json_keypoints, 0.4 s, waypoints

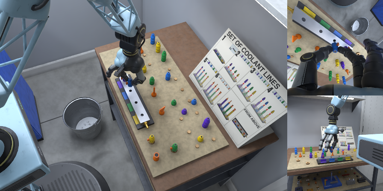R 594 117 133, -3 5 -100, -41 91 6, 14, tips 0 -20 175, 30 94 177, 0 17 177, -30 94 176. Base. Camera 298 -450 957, 30 47 -83, 84 -54 0
{"arm": {"points": [597.6, 110.7, 253.0, 600.9, 101.5, 132.2, 587.2, 132.1, 134.2], "thumb": [0.0, -19.9, 174.8], "index": [30.3, 94.2, 176.5], "middle": [0.0, 17.0, 176.8], "ring": [-30.3, 94.1, 175.9]}, "base": [0.0, 0.0, 0.000]}

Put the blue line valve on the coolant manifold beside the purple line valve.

{"arm": {"points": [596.6, 111.7, 223.9, 597.4, 108.3, 103.6, 588.9, 126.8, 104.7], "thumb": [0.0, 6.6, 162.0], "index": [30.3, 94.9, 176.7], "middle": [0.0, -21.3, 155.2], "ring": [-30.3, 94.2, 175.9]}, "base": [0.3, 0.0, 0.001]}
